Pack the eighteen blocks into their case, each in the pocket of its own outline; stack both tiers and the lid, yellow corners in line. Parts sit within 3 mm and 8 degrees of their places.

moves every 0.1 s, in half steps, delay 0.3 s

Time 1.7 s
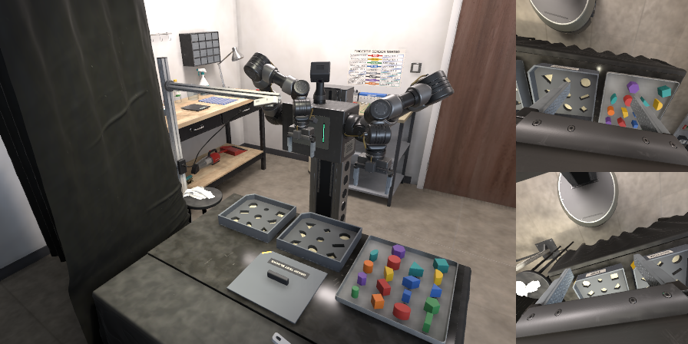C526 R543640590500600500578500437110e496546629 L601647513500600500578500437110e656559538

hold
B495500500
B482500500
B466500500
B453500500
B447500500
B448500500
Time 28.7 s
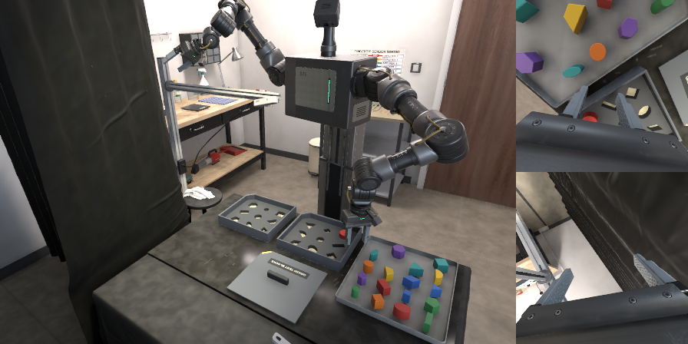C526 R402539612414550507469459414110e469480660 L581682476500600500401500488050e630580460

L507502387498506500500
L507506389500506500500
L505508393500506500500
L507514405
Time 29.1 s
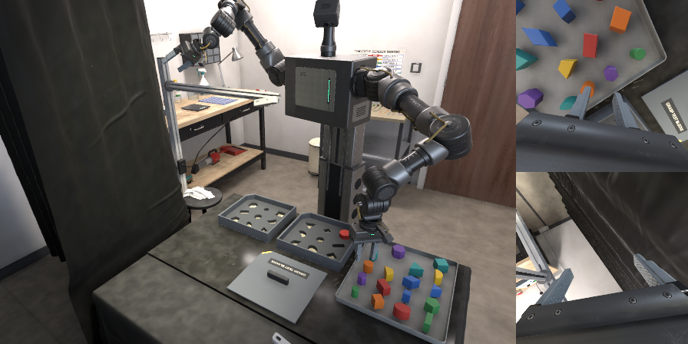C526 R402539612414550507469459414110e469480660 L582682453500600500400500491040e632577460

L505518425498504500500
L505522453
L504524476
L501522492
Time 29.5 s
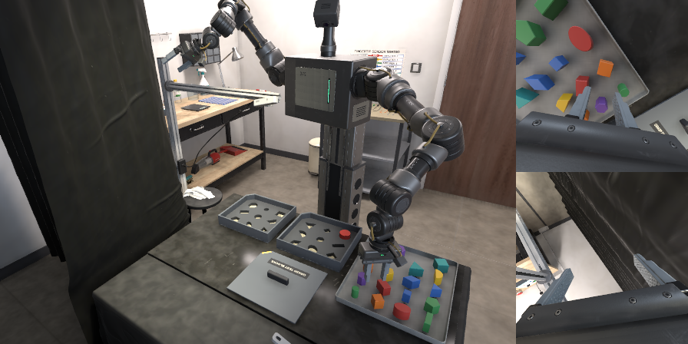C526 R401539612414550507469459414110e469480660 L583683432500600501400500495040e625578459

L500518498
hold
hold
hold
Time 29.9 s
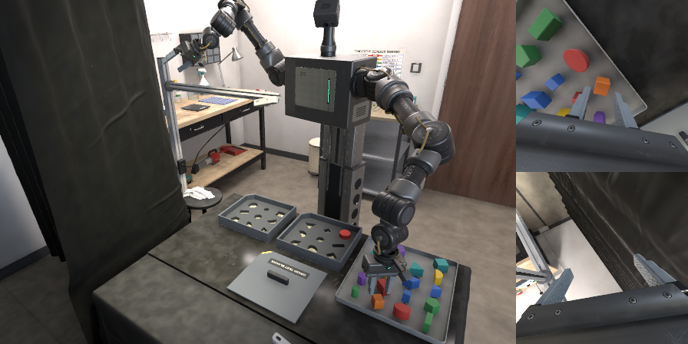C526 R401539612414550507469459414110e469480660 L584688426500600500400500496040e620582459

L500518500
L500536500500498500500
L500538502
L500526500
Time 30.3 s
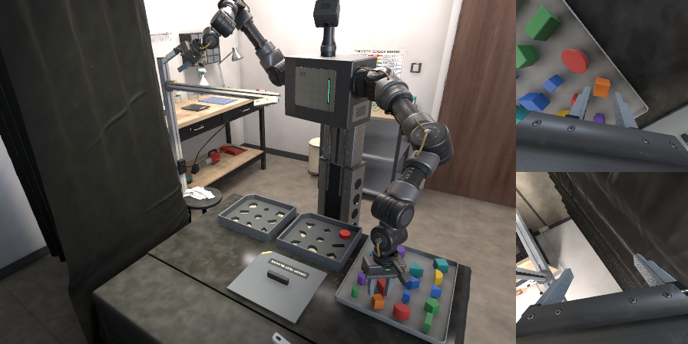C526 R401539612414550507469459414110e469480660 L584689425500600500400500496040e619582459

L500512500
hold
hold
L500500500500500500460
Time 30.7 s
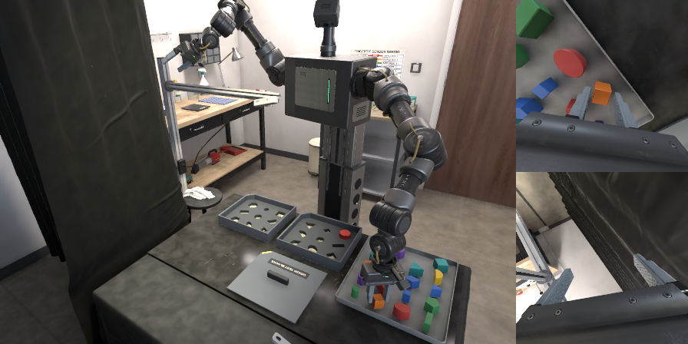C526 R401539612414550507469459414110e469480660 L584696426500600500400500495040e616587460

hold
hold
hold
hold
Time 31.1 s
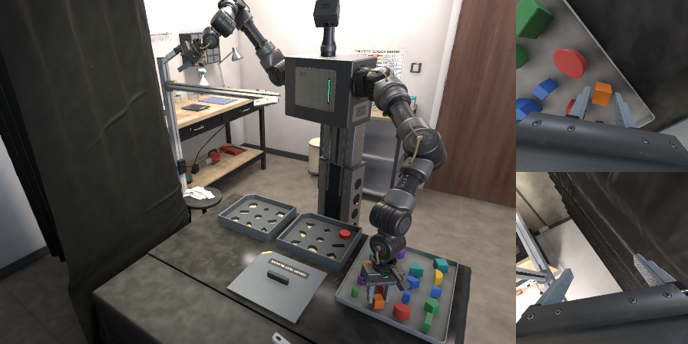C526 R401539612414550507469459414110e469480660 L584696425500600500400500495040e616587461

hold
L500484500
L500456500e519464490
L493430513500498500500
L484420538500496500500
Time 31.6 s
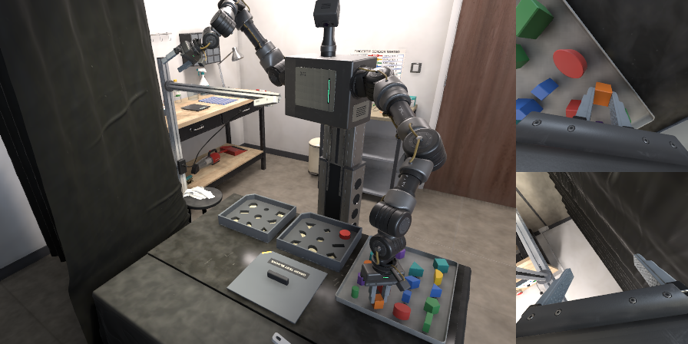C526 R401539612414550507469459414110e469480660 L584696426500600500400500495027e616587461

L472432565500494500500
L463454588500494500500
L454476603502492498500
L450488607502492500500
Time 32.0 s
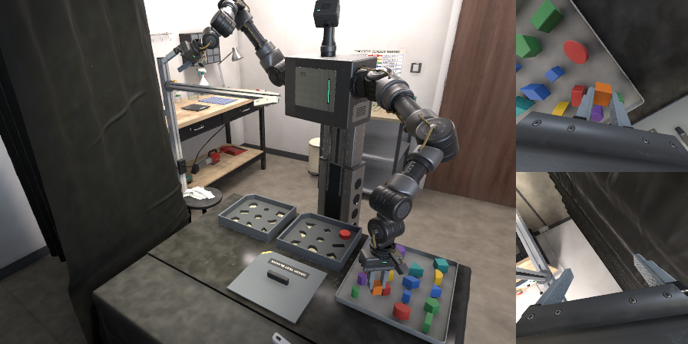C526 R401539612414550507469459414110e469480660 L582683430500600500400500494027e622579459

L450496607502492500500
L451500609502494500500e468514499
L452502607502494500500e454514499
L452504607500492500500
